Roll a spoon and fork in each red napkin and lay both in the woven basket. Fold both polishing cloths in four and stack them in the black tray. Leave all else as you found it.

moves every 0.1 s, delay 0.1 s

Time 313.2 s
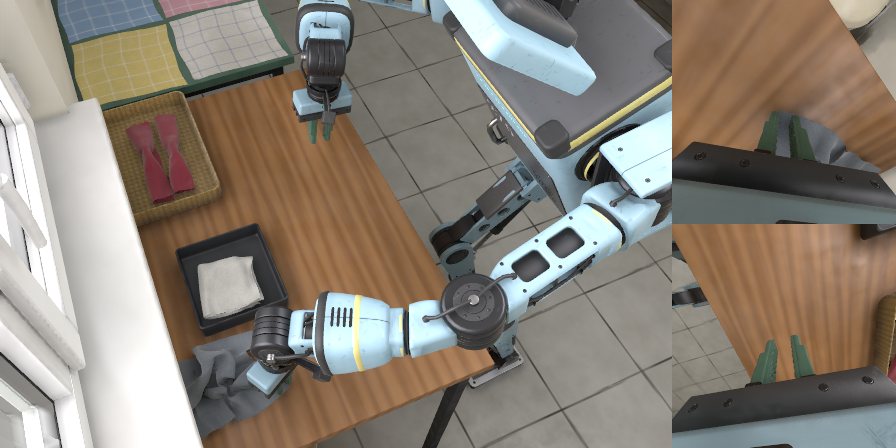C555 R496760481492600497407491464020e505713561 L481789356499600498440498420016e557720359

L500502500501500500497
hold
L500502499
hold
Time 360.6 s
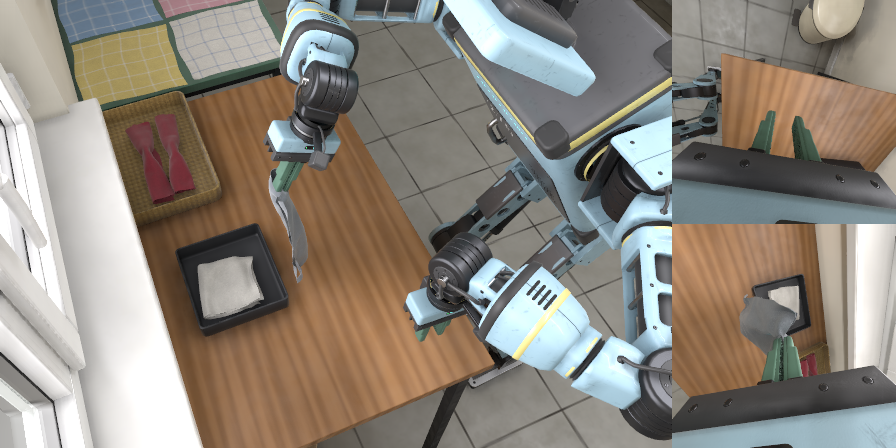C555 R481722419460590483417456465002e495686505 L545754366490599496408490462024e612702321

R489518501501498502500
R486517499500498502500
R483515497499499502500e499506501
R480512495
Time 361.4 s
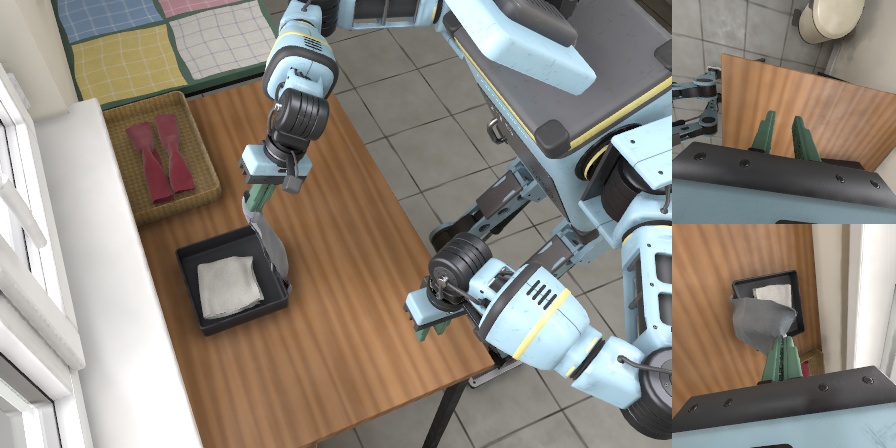C555 R467735416456588481420453463002e495693505 L545754366490599496408490462024e612701321

R479511492499500502500
R478510492499500503500
R479510492
R479510492499500502500
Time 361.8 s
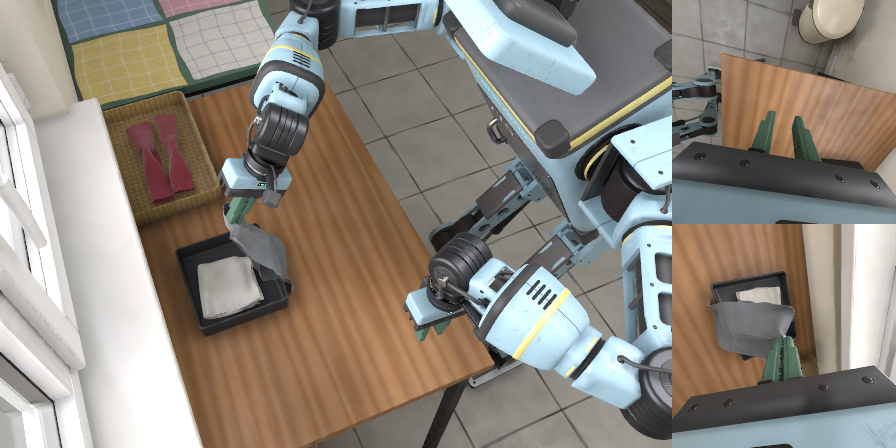C555 R458739413454586480422450463002e495696501 L545754366490599496408490462024e612701321

R479510491499500503500
R479510491499500503500e503503488
R479510491499500503500
R479508491498500503500
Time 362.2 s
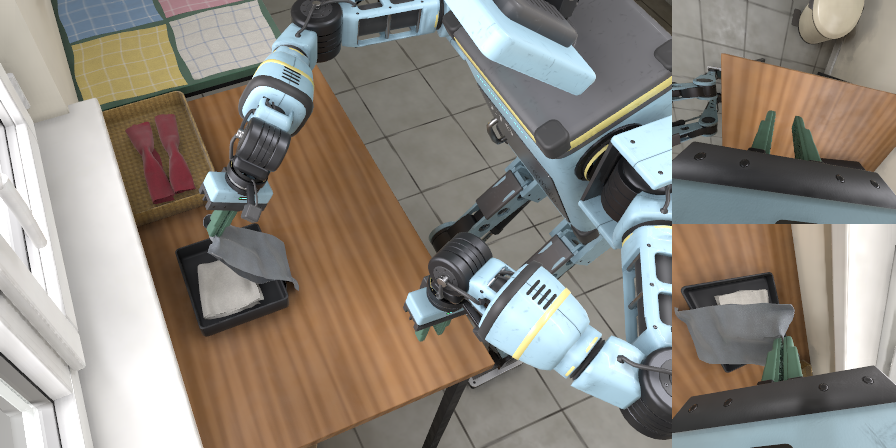C555 R449744409451585480423447464002e496699496 L544754366490599496408490462024e612702321

R480509491498500503500
R482507493
R487505495499500502500
R493503498
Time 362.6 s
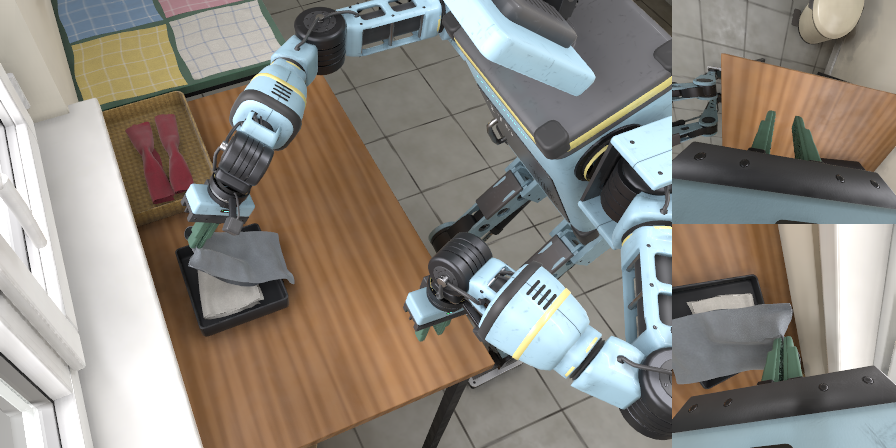C555 R440747405448583478425444465002e498702490 L544754366490599496408490462024e612702321

hold
hold
hold
hold
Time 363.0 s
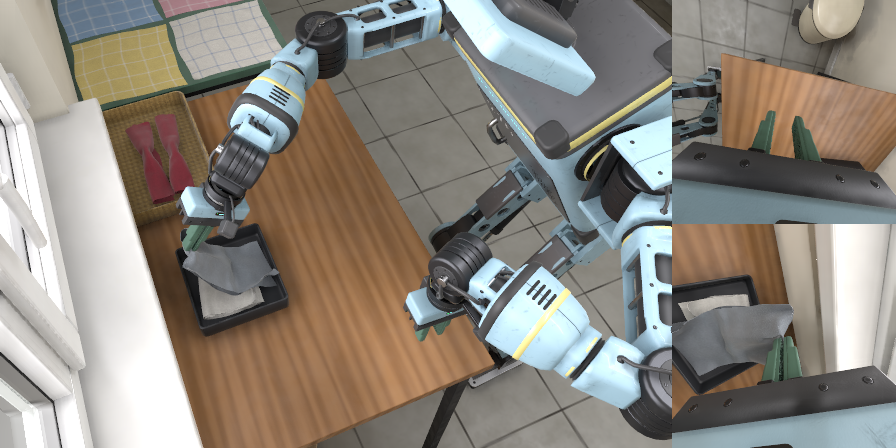C555 R439748405447582477426443465002e499702489 L545754366490599496408490462024e612702321

hold
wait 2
R504497501501499499500
R509493503
R515488505502499498500
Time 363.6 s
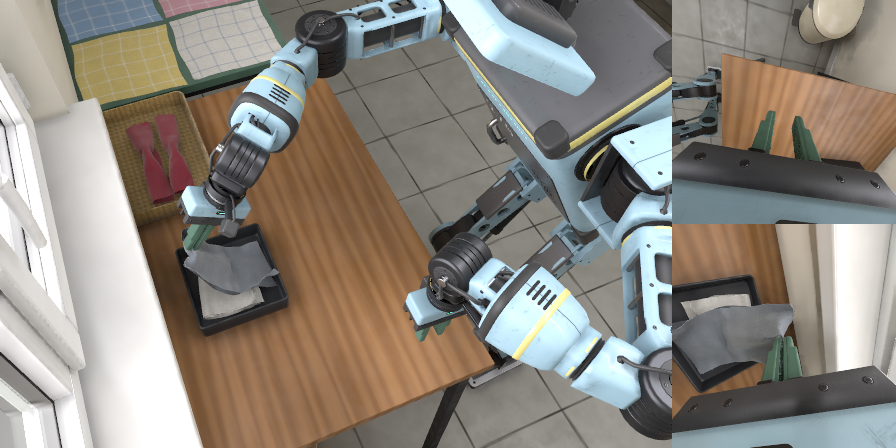C555 R440747405448582478426443464002e498702489 L544754366490599496408490462024e612702321

R518486507502499497500
R519485507502499497500
R519486507502498497500
R520486507503498497500e498489509
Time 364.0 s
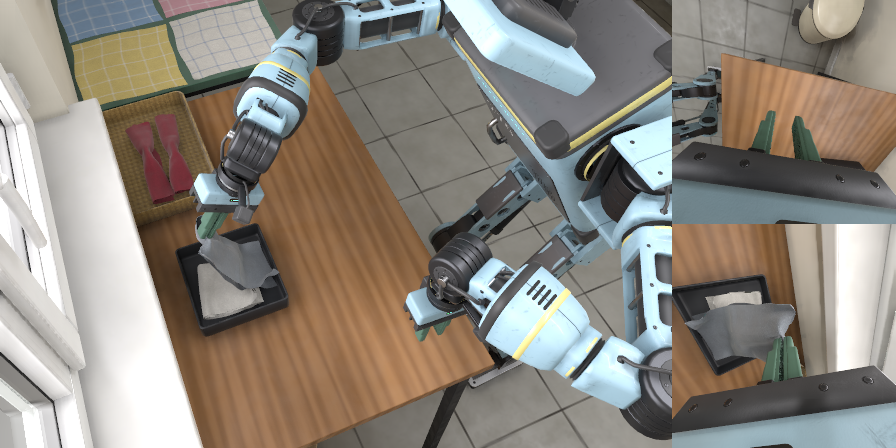C555 R447741408451585479424447462002e497699494 L545754366490599496408490462024e612702321

R520486508503498498500e498487509
R519485507503497498500
R519485507503497498500
R520484507503497498500
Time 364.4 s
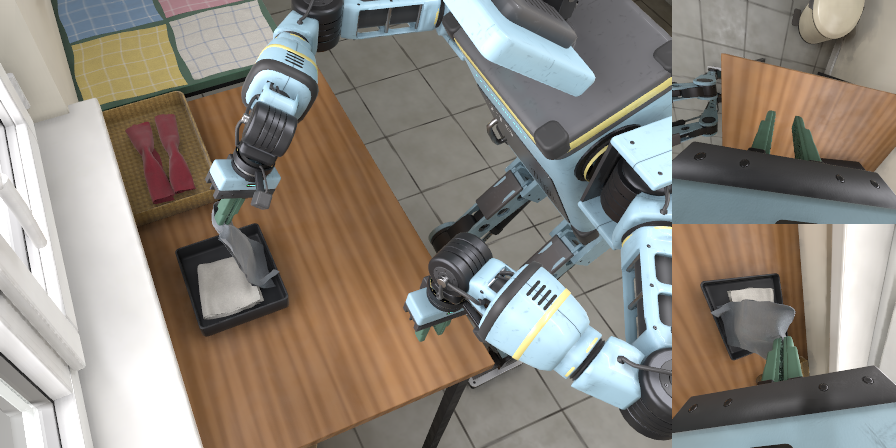C555 R456735411455587481424451457002e496694498 L545754366490599496408490462024e612702321

R521484507503496498500
R518483505502496498500
R513482503503496499500
R504481500503496499500
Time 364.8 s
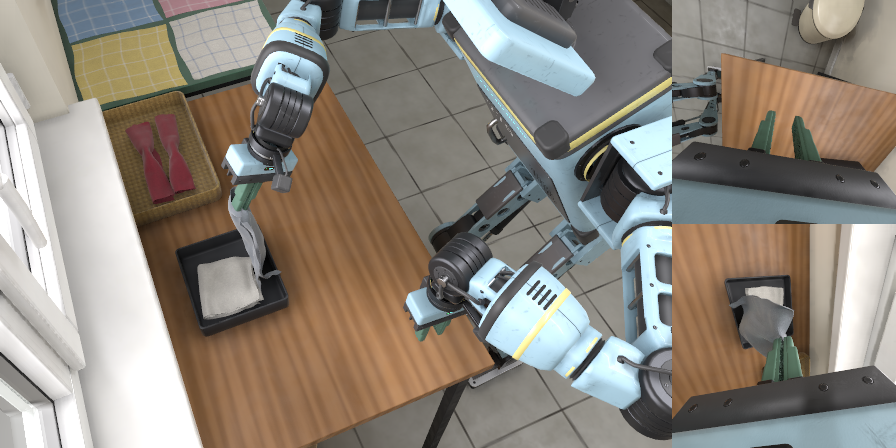C555 R464728414458589482425454452002e496690501 L545754366490599496408490462024e612702321

R496480496502496499500
R492483494502496499500
R492487494
R495493497
